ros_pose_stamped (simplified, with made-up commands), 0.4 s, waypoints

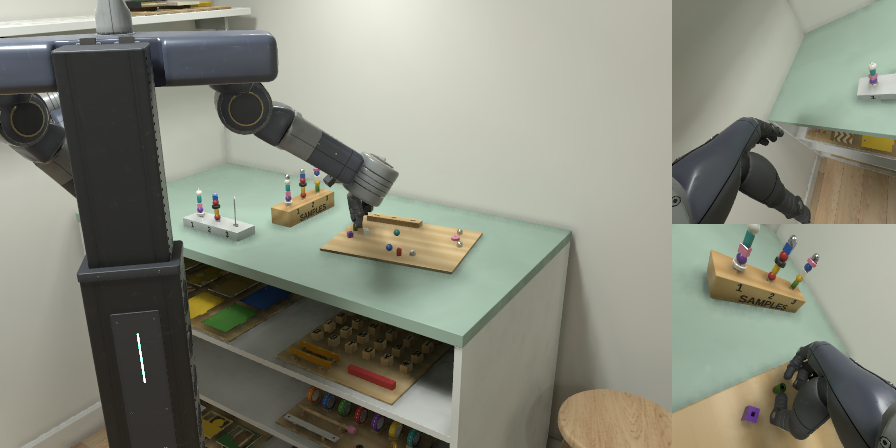R 489 -509 23, 3 0 -100, 100 0 3, 10, tips 17 29 107, 18 65 108, 7 43 74, -10 40 66, -21 39 59. L 495 182 218, 0 0 -100, -100 0 0, 96, tips 15 12 123, 21 -106 124, 4 -106 125, -13 -107 122, -28 -104 102. Base. Camera -1185 -183 683, 92 -15 -36, -17 -99 -2
right_pose: {position: {x: 0.4887, y: -0.5088, z: 0.0229}, orientation: {x: 0.707, y: 0.707, z: 0.013, w: 0.012}}
right_gripper: {position: 0.0100}
right_thumb: {thumb_x: 0.0175, thumb_y: 0.0291, thumb_z: 0.1066}
right_index: {index_x: 0.0178, index_y: 0.0647, index_z: 0.1078}
right_middle: {middle_x: 0.0066, middle_y: 0.0434, middle_z: 0.0742}
right_ring: {ring_x: -0.0099, ring_y: 0.0402, ring_z: 0.0665}
right_little: {little_x: -0.0210, little_y: 0.0387, little_z: 0.0594}
left_pose: {position: {x: 0.4954, y: 0.1816, z: 0.2182}, orientation: {x: 0.707, y: -0.707, z: -0.002, w: 0.000}}
left_gripper: {position: 0.0960}
left_thumb: {thumb_x: 0.0150, thumb_y: 0.0120, thumb_z: 0.1231}
left_index: {index_x: 0.0211, index_y: -0.1057, index_z: 0.1242}
left_middle: {middle_x: 0.0040, middle_y: -0.1062, middle_z: 0.1253}
left_ring: {ring_x: -0.0125, ring_y: -0.1069, ring_z: 0.1215}
left_little: {little_x: -0.0282, little_y: -0.1044, little_z: 0.1022}
base: {forward: 0.0000, left: 0.0000, turn_left: 0.000}

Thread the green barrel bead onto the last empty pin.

right_pose: {position: {x: 0.4887, y: -0.5088, z: 0.0069}, orientation: {x: 0.713, y: 0.701, z: 0.015, w: 0.013}}
right_gripper: {position: 0.0091}
right_thumb: {thumb_x: 0.0175, thumb_y: 0.0290, thumb_z: 0.1066}
right_index: {index_x: 0.0178, index_y: 0.0648, index_z: 0.1078}
right_middle: {middle_x: 0.0066, middle_y: 0.0434, middle_z: 0.0743}
right_ring: {ring_x: -0.0100, ring_y: 0.0403, ring_z: 0.0666}
right_little: {little_x: -0.0207, little_y: 0.0386, little_z: 0.0593}
left_pose: {position: {x: 0.4947, y: 0.1824, z: 0.2181}, orientation: {x: 0.707, y: -0.707, z: -0.001, w: 0.000}}
base: {forward: 0.0003, left: 0.0002, turn_left: 0.000}
